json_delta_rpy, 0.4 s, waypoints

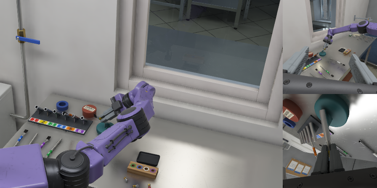R 590 -466 89, 25 71 -66, -85 -17 -50, 8. L 466 37 342, 13 -99 -7, -98 -12 -18, 94. Camera -910 -83 1243, 78 -28 -55, -30 -95 6

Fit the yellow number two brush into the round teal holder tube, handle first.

{"right": {"position": {"x": 0.5, "y": 0.2, "z": 0.0}, "grip": 0.34}, "left": {"position": {"x": -0.2, "y": 0.2, "z": 0.1}}}
